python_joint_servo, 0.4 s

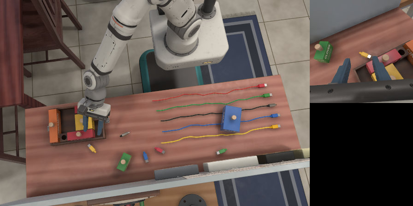R joints 56 18 121 91 23 64, 446 -441 129, 66 -28 -70, -39 -92 0, 45. Torso joints 483. Camera 615 -221 1099, -24 3 -97, 14 99 0
arm.servo_j([0.983, 0.313, 2.113, 1.587, 0.399, 1.121])
arm.gripper.move(0.045)
torso.move(0.483)

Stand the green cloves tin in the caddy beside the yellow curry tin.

arm.servo_j([0.824, 0.333, 2.094, 1.591, 0.424, 1.098])
